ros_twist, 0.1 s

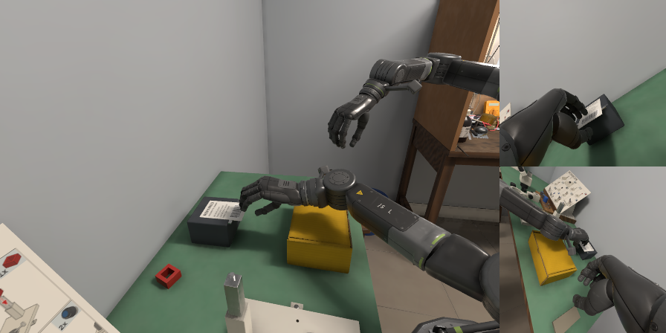R 487 -226 194, 15 10 -98, 80 58 18, 26, tips 15 26 124, 21 68 125, 4 67 126, -13 68 122, -27 70 109. L 738 -32 92, 67 -2 -75, -75 2 -67, 25, tips 15 -27 124, 21 -67 125, 4 -67 125, -12 -68 122, -28 -70 110. Base. Camera 618 483 471, 20 -87 -44, -98 -19 -7

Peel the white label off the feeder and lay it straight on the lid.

right_twist: {linear: {x: 0.000, y: 0.000, z: 0.000}, angular: {x: 0.00, y: 0.00, z: 0.00}}
right_gripper: {position: 0.026}
right_thumb: {thumb_x: 0.000, thumb_y: 0.000, thumb_z: 0.000}
right_index: {index_x: 0.000, index_y: 0.000, index_z: 0.000}
right_middle: {middle_x: 0.000, middle_y: 0.000, middle_z: 0.000}
right_ring: {ring_x: 0.000, ring_y: 0.000, ring_z: 0.000}
right_little: {little_x: 0.000, little_y: 0.000, little_z: 0.000}
left_twist: {linear: {x: 0.071, y: -0.001, z: -0.032}, angular: {x: 0.00, y: 0.00, z: 0.00}}
left_gripper: {position: 0.026}
left_thumb: {thumb_x: 0.000, thumb_y: 0.000, thumb_z: 0.000}
left_index: {index_x: 0.000, index_y: 0.000, index_z: 0.000}
left_middle: {middle_x: 0.000, middle_y: 0.000, middle_z: 0.000}
left_ring: {ring_x: 0.000, ring_y: 0.000, ring_z: 0.000}
left_little: {little_x: 0.000, little_y: 0.000, little_z: 0.000}
cmd_vel: {linear: {x: 0.000, y: 0.000}, angular: {z: 0.00}}
